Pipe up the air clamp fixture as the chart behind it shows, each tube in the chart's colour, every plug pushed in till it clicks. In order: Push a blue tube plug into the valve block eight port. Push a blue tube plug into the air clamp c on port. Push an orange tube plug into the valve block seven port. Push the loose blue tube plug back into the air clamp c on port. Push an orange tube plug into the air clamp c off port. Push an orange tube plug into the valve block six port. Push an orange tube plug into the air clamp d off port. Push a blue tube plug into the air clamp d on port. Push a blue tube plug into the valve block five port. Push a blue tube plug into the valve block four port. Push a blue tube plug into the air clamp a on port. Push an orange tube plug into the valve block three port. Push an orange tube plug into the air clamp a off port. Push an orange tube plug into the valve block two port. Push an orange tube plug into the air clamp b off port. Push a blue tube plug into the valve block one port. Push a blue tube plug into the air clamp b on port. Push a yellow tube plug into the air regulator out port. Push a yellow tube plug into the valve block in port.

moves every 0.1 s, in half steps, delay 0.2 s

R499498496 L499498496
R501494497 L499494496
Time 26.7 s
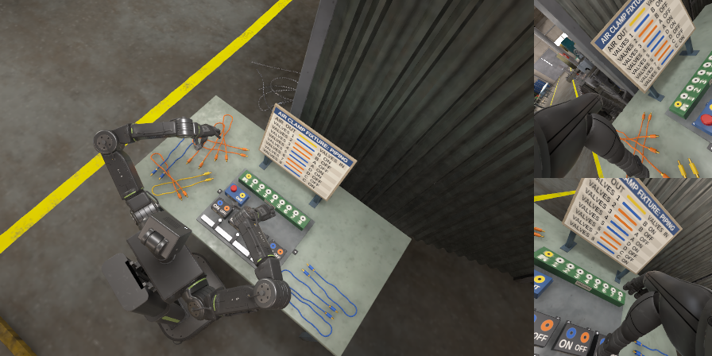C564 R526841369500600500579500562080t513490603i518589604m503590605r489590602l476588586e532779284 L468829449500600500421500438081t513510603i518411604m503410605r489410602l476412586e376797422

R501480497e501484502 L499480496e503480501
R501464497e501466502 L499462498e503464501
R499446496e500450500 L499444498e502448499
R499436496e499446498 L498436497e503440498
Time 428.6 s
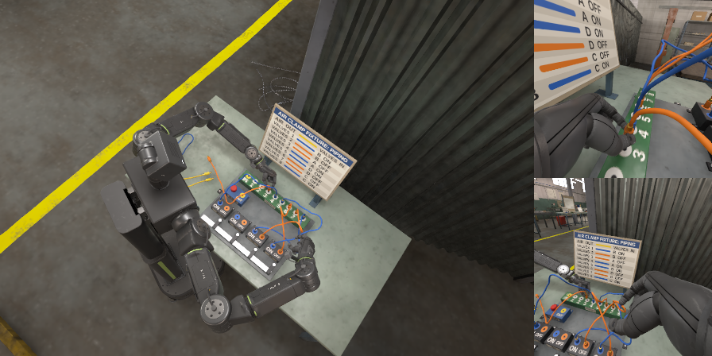C564 R555802333458582539568500574014t513521605i512558606m505537563r492533555l482533550e491778270 L540889423502569427400500497002t515471604i514450605m506462553r492464547l482465543e455826482

hold
hold
hold
hold
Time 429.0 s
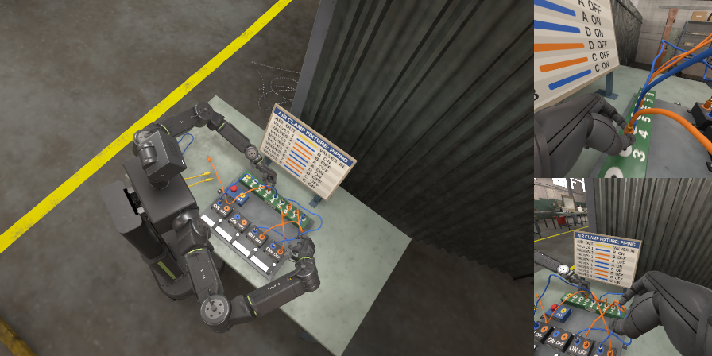C564 R555802333458582539568500574014t513521605i512558606m505537563r492533555l482533550e491778270 L540889423502569427400500497002t515471604i514450605m506462553r492464547l482465543e455826482

hold
hold
hold
hold
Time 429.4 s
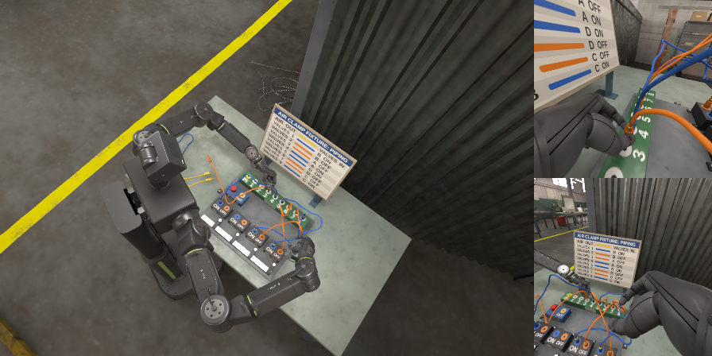C564 R555802333458582539568500574014t513521605i512558606m505537563r492533555l482533550e491778270 L540889423502569427400500497002t515471604i514450605m506462553r492464547l482465543e455826482

hold
hold
hold
hold
Lt502474488
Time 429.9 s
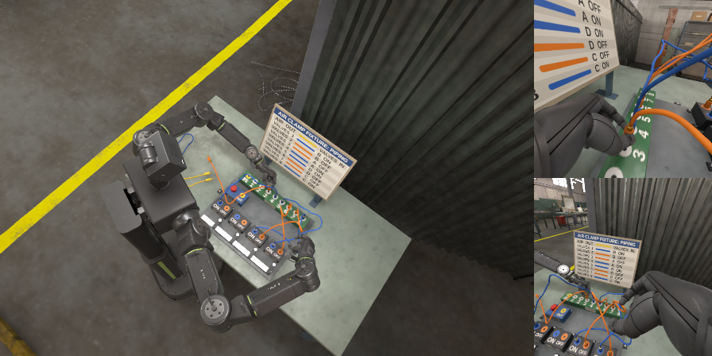C564 R555802333458582539568500574014t513521605i512558606m505537563r492533555l482533550e491778270 L540889423502569427400500497002t515471604i514450605m506462553r492464547l482465543e455826482

hold
hold
L497508501
L497516501
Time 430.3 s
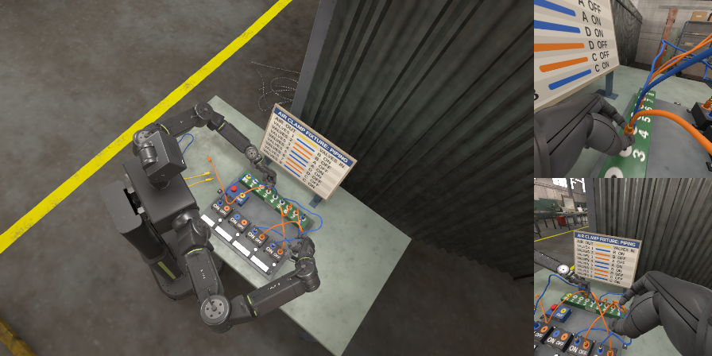C564 R555802333458582539568500574014t513521605i512558606m505537563r492533555l482533550e491778270 L540889423502569427400500497002t514471604i514450605m506462553r492464547l482465543e455826482

L497516501
L497512501
L497508501
L497506501
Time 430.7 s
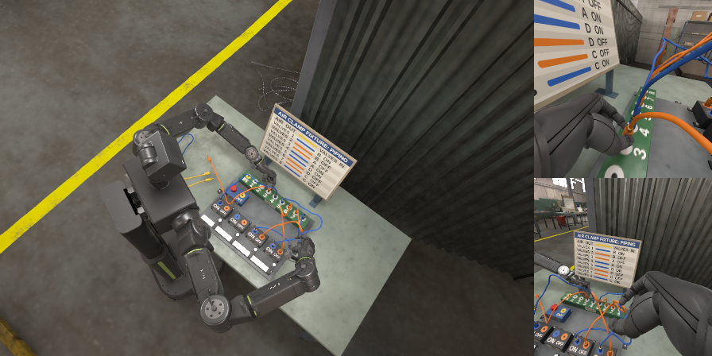C564 R555802333458582539568500574014t513521605i512558606m505537563r492533555l482533550e491778270 L540890423502568427400500497002t512471604i514450605m506462553r492464547l482465543e455828481

L497508501t506474488
L497506501
L497506501
hold
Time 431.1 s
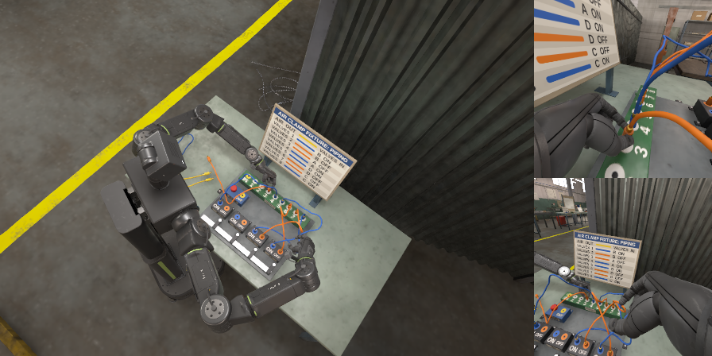C564 R555802333458582539568500574014t513521605i512558606m505537563r492533555l482533550e491778270 L541892423502568427400500497002t512471604i514450605m506462553r492464547l482465543e454830480

hold
L497498501
L497494501
L497490501
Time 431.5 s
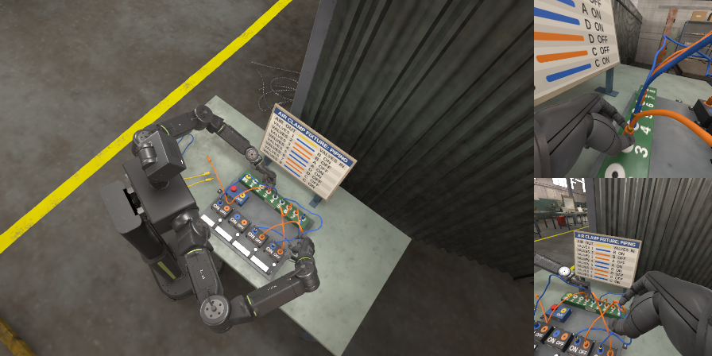C564 R555802333458582539568500574014t513521605i512558606m505537563r492533555l482533550e491778270 L541892423502568427400500497002t513471604i515450605m506462553r492464547l482465543e454830480

L497490501
hold
L496494500
hold
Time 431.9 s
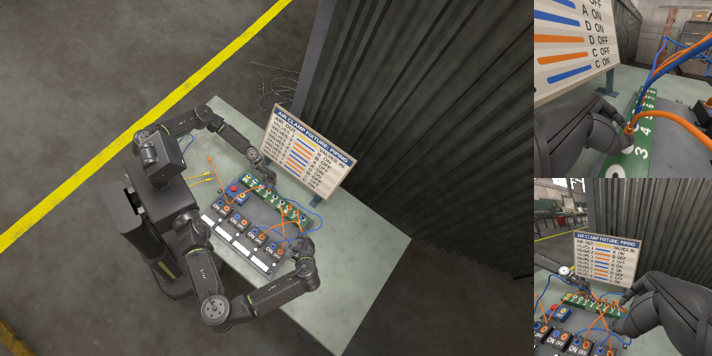C564 R555802333458582539568500574014t513521605i512558606m505537563r492533555l482533550e491778270 L541891423502568427400500497002t513471604i514450605m506462553r492464547l482465543e454829481

hold
Lt507474488
hold
L495498498
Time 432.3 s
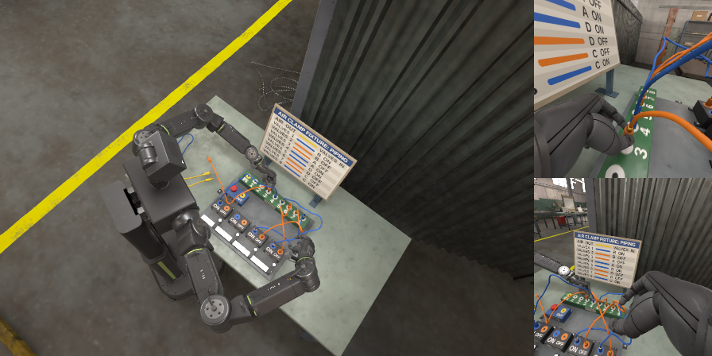C564 R555802333458582539568500574014t513521605i512558606m505537563r492533555l482533550e491778270 L541891423502569427400500497002t513471604i514450605m506462553r492464547l482465543e454829481

L491500496
L491500496
L493502497
L496502500t502474488i504524488
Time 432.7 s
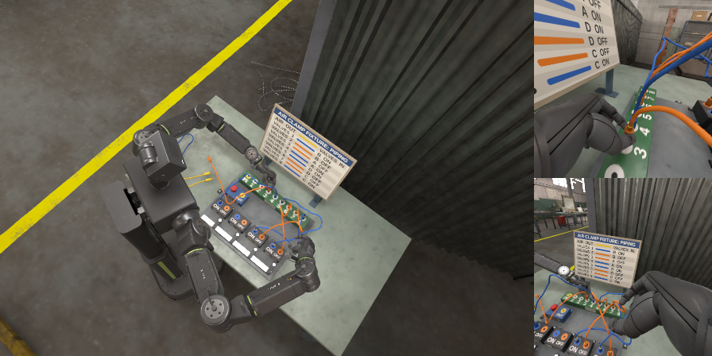C564 R555802333458582539568500574014t513521605i512558606m505537563r492533555l482533550e491778270 L540891423502569427400500497002t516471604i514450605m506462553r492464547l482465543e454829481

L496506500
L497506501
L497508501
hold
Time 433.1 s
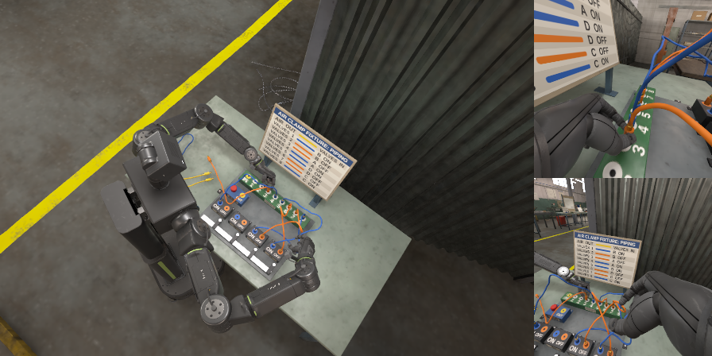C564 R555802333458582539568500574014t513521605i512558606m505537563r492533555l482533550e491778270 L540891423502569427400500497002t516471604i513450605m506462553r492464547l482465543e454829481

hold
L496504498
Lt500474488
hold
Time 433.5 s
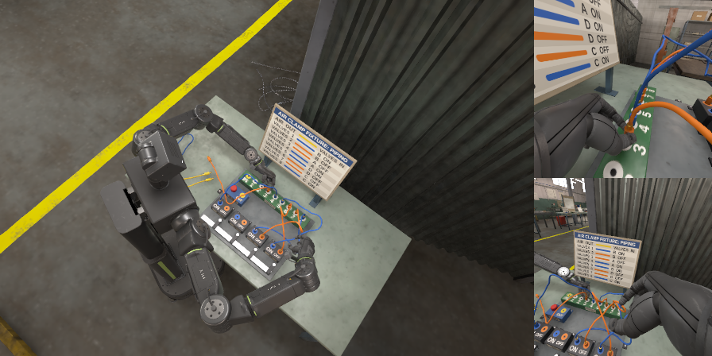C564 R555802333458582539568500574014t513521605i512558606m505537563r492533555l482533550e491778270 L540892423503568427400500497002t517471604i513450605m506462553r492464547l482465543e454830481

hold
L496498500
L496494500
L496490500
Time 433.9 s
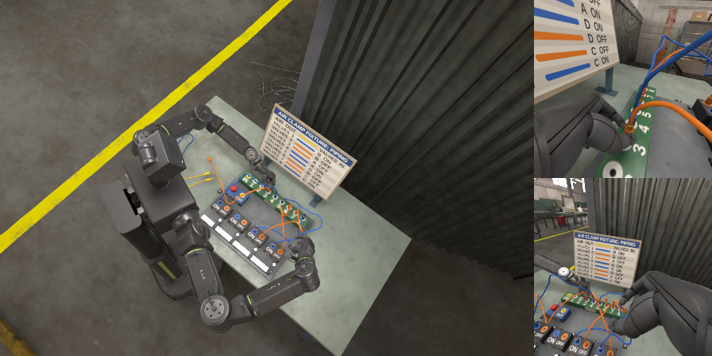C564 R555802333458582539568500574014t513521605i512558606m505537563r492533555l482533550e491778270 L540892423503568427400500497002t517471604i513450605m506462553r492464547l482465543e454830481

L497488501
hold
hold
hold
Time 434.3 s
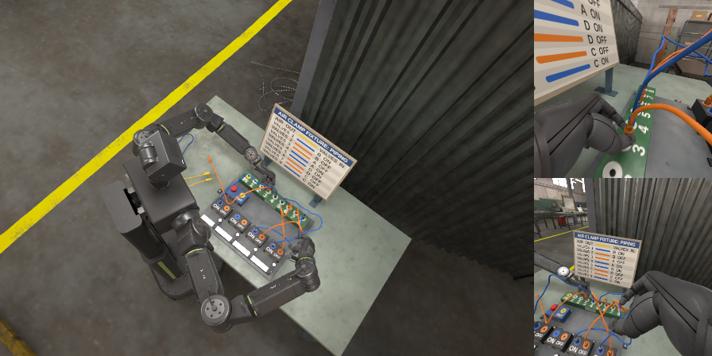C564 R555802333458582539568500574014t513521605i512558606m505537563r492533555l482533550e491778270 L540891423502569427400500497002t515471604i513450605m506462553r492464547l482465543e454829481

Lt501474488i505525488
hold
hold
hold
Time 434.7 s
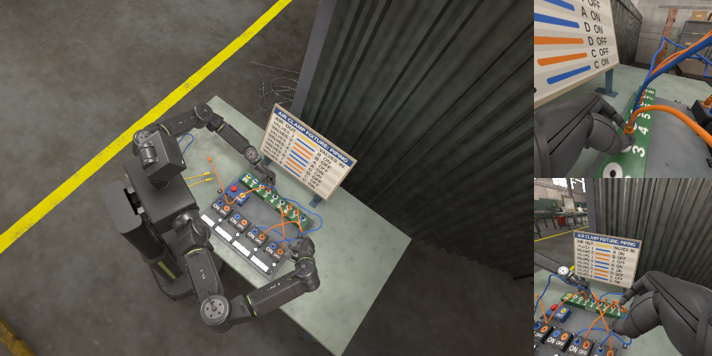C564 R555802333458582539568500574014t513521605i512558606m505537563r492533555l482533550e491778270 L540891423502569427400500497002t514471604i513450605m506462553r492464547l482465543e454828481

hold
hold
hold
hold
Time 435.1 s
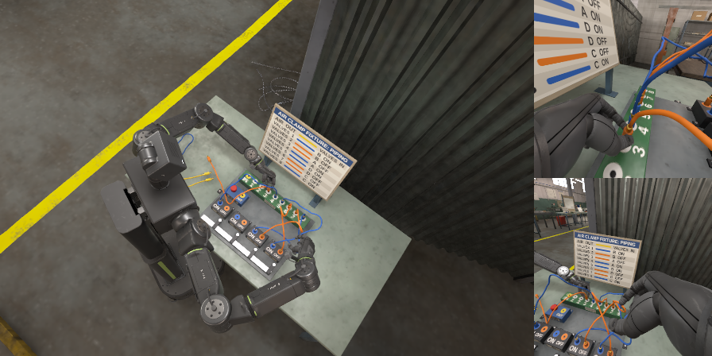C564 R555802333458582539568500574014t513521605i512558606m505537563r492533555l482533550e491778270 L540891423502569427400500497002t512470604i513450605m506462553r492464547l482465543e454828481

hold
hold
L499498497
L501498494
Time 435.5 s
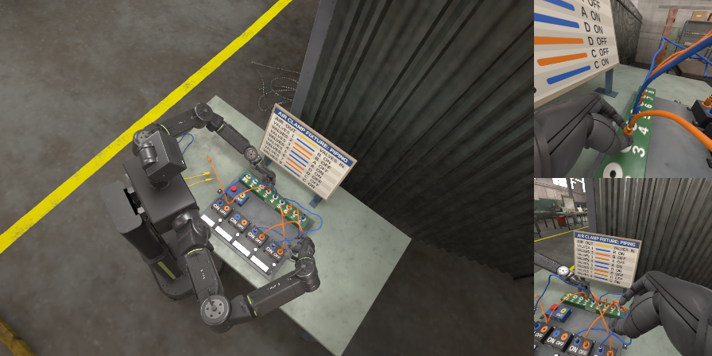C564 R555802333458582539568500574014t513521605i512558606m505537563r492533555l482533550e491778270 L540891423502569427400500497002t511470604i513449605m506462553r492464547l482465543e454828481

hold
L499502497
L497504501t506475489i505526487
L497506501
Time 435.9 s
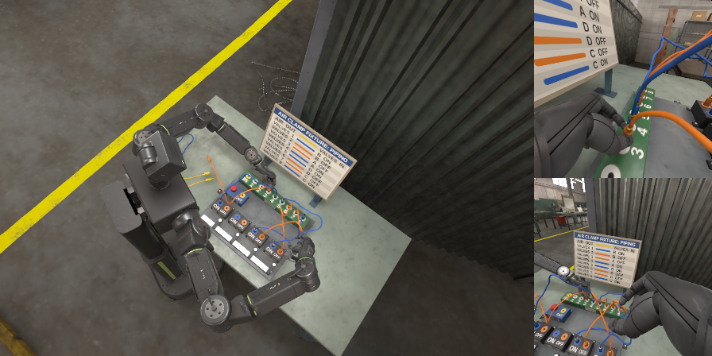C564 R555802333458582539568500574014t513521605i512558606m505537563r492533555l482533550e491778270 L540891422502568427400500497002t511470604i513449605m506462553r492464547l482465543e455828481

L497506501
L496506500
L496506498
hold
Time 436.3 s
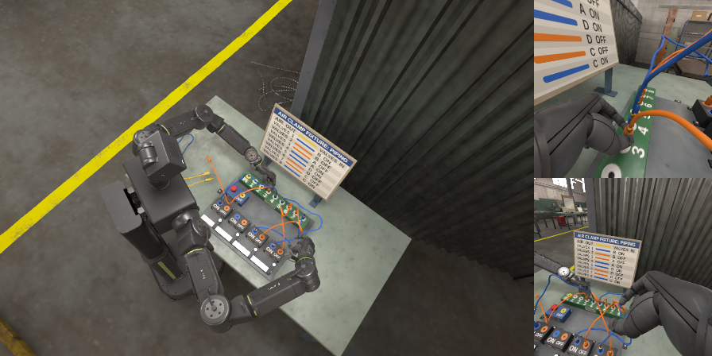C564 R555802333458582539568500574014t513521605i512558606m505537563r492533555l482533550e491778270 L540892422502568427400500497002t512471604i514450605m506462553r492464547l482465543e455829480

hold
hold
L499502506490498507500t505474487
L500504509481498513500
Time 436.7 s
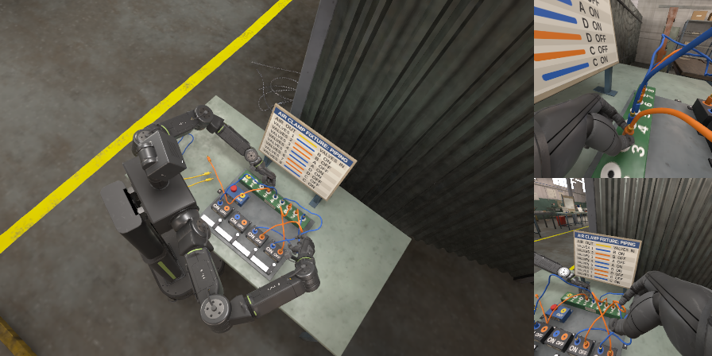C564 R555802333458582539568500574014t513521605i512558606m505537563r492533555l482533550e491778270 L540892422502569427400500497002t513471604i514450605m506462553r492464547l482465543e455830480

L500510511482498512500
L498514505488500508500
L495518502
L496520500
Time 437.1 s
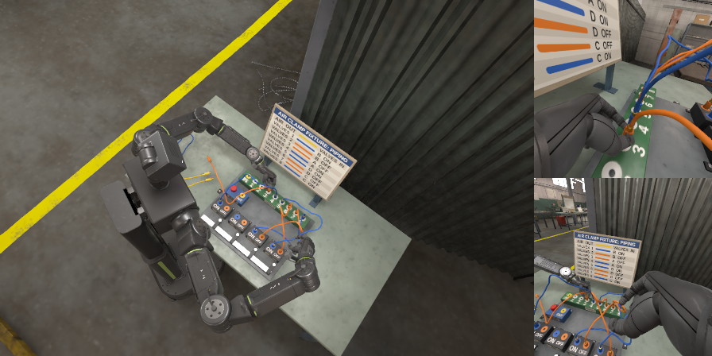C564 R555802333458582539568500574014t513521605i512558606m505537563r492533555l482533550e491778270 L541893423499563422400494496002t513471604i514450605m506462553r492464547l482465543e454833479

L496522500
L496524500
L494522499
hold
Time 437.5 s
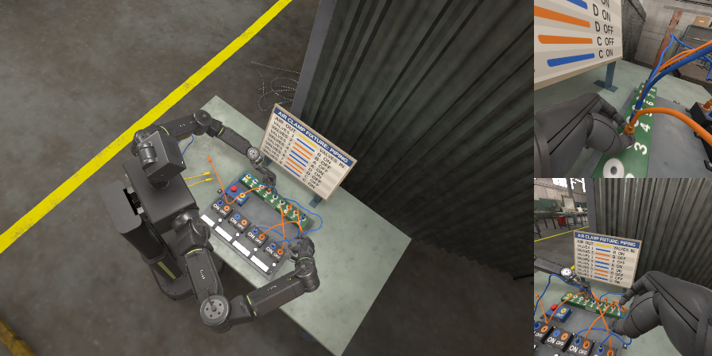C564 R554802333458582539568500574014t513521605i512558606m505537563r492533555l482533550e491778270 L541895423499561421400494497002t515470604i514450605m506462553r492464547l482465543e453836478

hold
hold
L495500498e505490502
L496492498t501475488e507484505
L496490498e505484504
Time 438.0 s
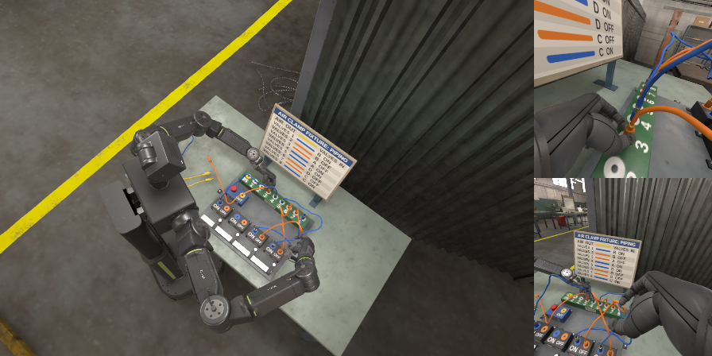C564 R555802333458582539568500574014t513521605i512558606m505537563r492533555l482533550e491778270 L541896423499561421400494497002t516471604i514450605m506462553r492464547l482465543e453838477

Le501490503
hold
hold
hold
